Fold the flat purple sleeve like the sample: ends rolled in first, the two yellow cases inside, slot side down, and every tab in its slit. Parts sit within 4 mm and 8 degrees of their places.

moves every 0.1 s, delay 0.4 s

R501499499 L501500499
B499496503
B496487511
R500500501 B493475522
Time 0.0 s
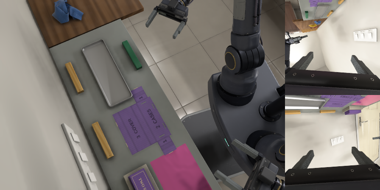C569 R519699394449507414585491449110e581630414 L560676274421507560441470425110e661622265

B490463532
R500501503 B488452541
B487444547
B486438552
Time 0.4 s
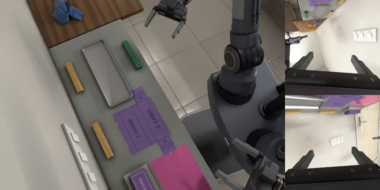C569 R518698394450508414586491450110e580630415 L561676274420507559442471424110e661622267

B485437554
B485438553
B486442550
L500500498 B488447545
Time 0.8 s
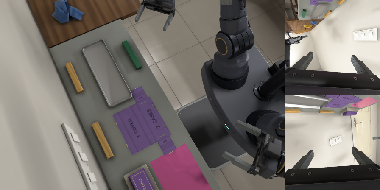C569 R507698403462507408592491462110e569630429 L566676289413507548452470417110e666622291

B490457538
B492469527
B494481517
hold
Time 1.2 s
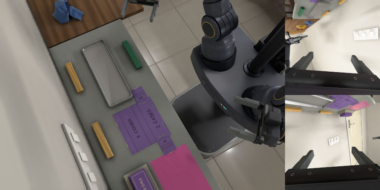C569 R495699410475507403596491474110e550630445 L569676305407507536464470412110e668622324

hold
hold
hold
hold
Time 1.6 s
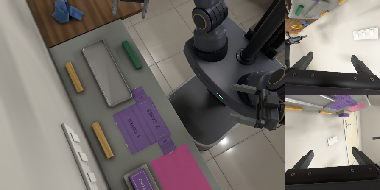C569 R487699413484507402598490483110e539630453 L569676316404507527472470409110e666622343

hold
hold
R504504489506494508460 L499511499496503496460
R508509479512488517460 L497523500492507491460
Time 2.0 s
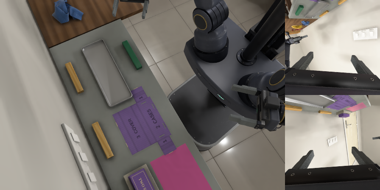C569 R487699412484507402598491483110e539630453 L569676315404507528472470409110e667622343

R510512470514486521460 L496532498488510488460
R510513467514486520500 L496536497485511487460
R510514466514486520460 L497539496484512486460
R510515466514485520460 L498540495483513487460
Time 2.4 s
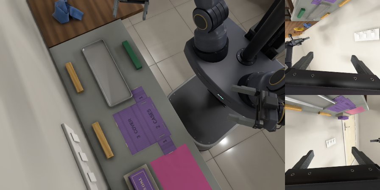C569 R488700410488512401599499488110e539630453 L569679315405512530468468411109e666622341

R510515467514486520460 L499539493481513488460
R510515467515486520460 L498539490480513488460
R510515467515486521466 L498537488479514488460
R509515468514486520500 L498535486478515490460
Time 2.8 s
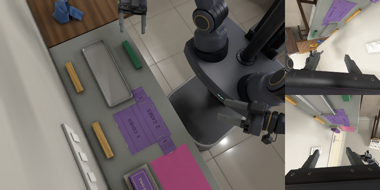C569 R492706396503530405595529512070e540628449 L567695314416537540446459426070e660620329

R509514469514486520500 L497534484477515491460
R509514468514485520500 L496533482476516492466
R508514468514486520500 L494529480476517493500
R507514469514486520500 L491525479476518493500
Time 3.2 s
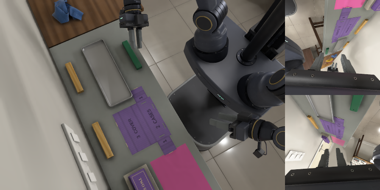C569 R496713382510551415577550539015e542625444 L566711310433562541426452453041e653620317

R507515469515486521500 L488522477474519494500
R506514471514486520500 L486517477474519496500
R506513471513486519500 L483510478475519497500
R505512471514486520500 L480504478475520497500
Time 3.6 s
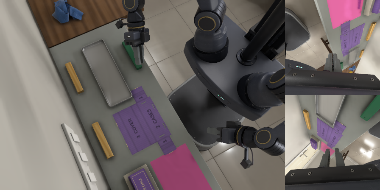C569 R499719368508570430550558564015e542624441 L563725302451582530413451491000e645621307

R505512472513487519500 L478500480476520498500
R505511472512487519500 L476499482476521499500
R504513473513487519500 L472503484476522499500
R504516473513487519500 L467509487475523500500
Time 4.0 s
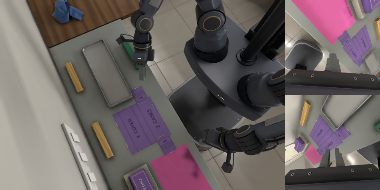C569 R502725355499584446518553583015e536625438 L556731292462592510414461532000e634623301

R503520475513486520500 L464517490475524501500
R502524478514486521500e504502439 L462524494476524501500
R501525484514486521500 L471526498482519501500
R499525490514485521500 L486524501
